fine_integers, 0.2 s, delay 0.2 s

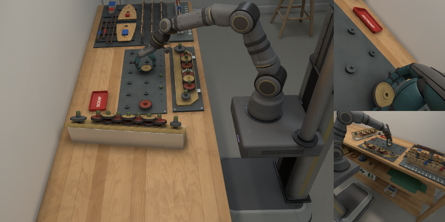R 542 -185 848, 0 0 -100, 100 2 0, 45, tips 13 10 104, 20 68 105, 5 68 105. Base. Camera 427 983 1673, 2 -73 -68, -100 0 -4
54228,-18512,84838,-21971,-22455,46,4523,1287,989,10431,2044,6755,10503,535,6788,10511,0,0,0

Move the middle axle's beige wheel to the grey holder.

54235,-18516,83986,-21970,-22448,48,3060,1289,1285,10430,2045,6552,10502,537,6686,10511,6,11,0
